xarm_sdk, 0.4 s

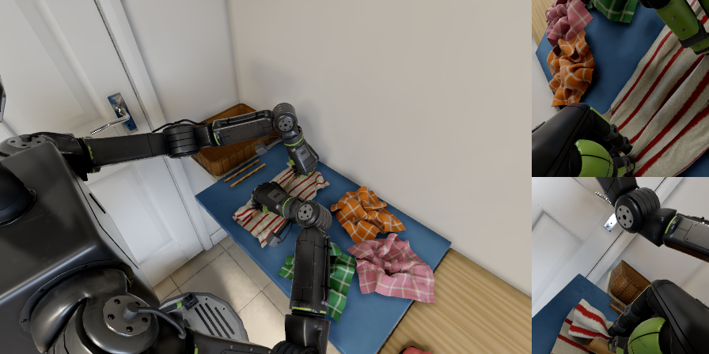R 425 -15 55, -2 50 -86, -3 86 50, 0, tips 13 38 125, 20 50 125, 4 50 126, -13 47 122, -28 49 109. L 619 4 51, 27 37 -89, -3 92 38, 0, tips 17 -40 125, 24 -53 126, 4 -49 126, -12 -47 121, -28 -48 109. Base. Camera 150 -405 669, 44 54 -72, 75 -66 -4
right.set_servo_cartesian([424.7, -14.9, 54.5, 149.9, 0.1, -178.0])
right.set_gripper_position(0)
right.move_thumb(13.0, 38.2, 125.1)
right.move_index(19.9, 49.8, 125.4)
right.move_middle(4.4, 50.1, 126.1)
right.move_ring(-12.9, 46.7, 122.1)
right.move_little(-27.6, 48.9, 109.0)
left.set_servo_cartesian([618.9, 4.3, 51.1, 156.8, 15.1, 175.6])
left.set_gripper_position(0)
left.move_thumb(17.0, -40.0, 125.5)
left.move_index(24.2, -52.8, 126.4)
left.move_middle(3.6, -48.5, 125.7)
left.move_ring(-12.2, -47.4, 121.4)
left.move_little(-28.0, -48.4, 109.4)
base.move(0.0, 0.0, 0.0)

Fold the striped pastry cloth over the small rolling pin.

right.set_servo_cartesian([424.8, -16.5, 52.2, 149.8, 0.0, -177.9])
right.set_gripper_position(3)
right.move_thumb(17.2, 64.0, 114.5)
right.move_index(19.3, 37.6, 120.0)
right.move_middle(4.8, 42.6, 122.4)
right.move_ring(-12.8, 46.5, 122.1)
right.move_little(-27.7, 49.7, 108.9)
left.set_servo_cartesian([619.3, 2.5, 50.1, 156.5, 15.3, 175.4])
left.move_thumb(17.1, -65.7, 114.8)
left.move_index(20.2, -38.7, 120.7)
left.move_middle(4.7, -42.0, 122.1)
left.move_ring(-12.2, -47.3, 121.4)
left.move_little(-27.7, -49.1, 109.3)
base.move(0.0, 0.2, 0.0)
